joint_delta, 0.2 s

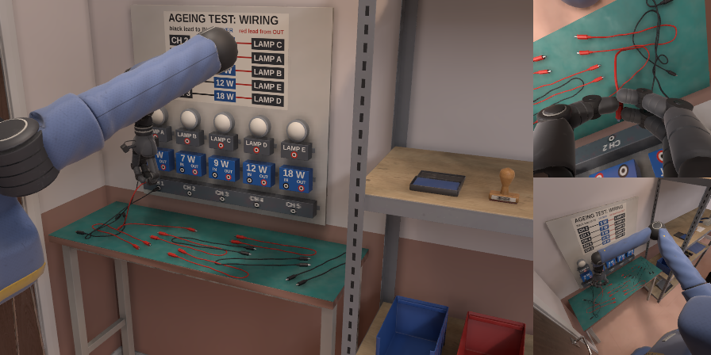R joints 111 21 -114 101 -66 12 107, 779 -4 183, 7 6 -100, 44 89 9, 0, tips 0 -16 160, 15 2 160, -15 10 161. Torso joints 686. Base. Camera -706 -1167 817, 86 41 -32, 43 -90 0

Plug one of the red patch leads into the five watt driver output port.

R509481488462536526308500t500514491i500492495m500488493 B500500500
